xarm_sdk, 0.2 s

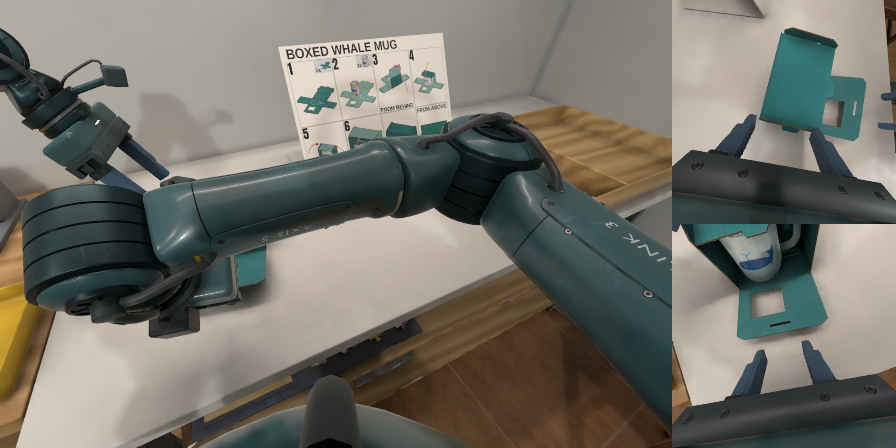R 317 161 70, 41 11 -90, 23 -97 -1, 49. L 494 283 126, 11 -45 -89, -97 -24 -1, 75. Base. Camera 112 -2 381, 75 -1 -67, -1 -100 0
right.set_servo_cartesian([317.2, 160.6, 69.8, -179.3, -25.4, 13.2])
right.set_gripper_position(380)
left.set_servo_cartesian([494.1, 282.9, 125.6, -179.6, -27.6, -76.4])
left.set_gripper_position(576)
base.move(0.0, 0.0, 0.0)

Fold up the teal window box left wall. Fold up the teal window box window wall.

right.set_servo_cartesian([317.8, 160.9, 69.4, -179.3, -25.1, 13.3])
left.set_servo_cartesian([494.1, 282.8, 121.6, -179.6, -27.3, -76.5])
left.set_gripper_position(575)
base.move(-0.1, -0.3, 0.0)
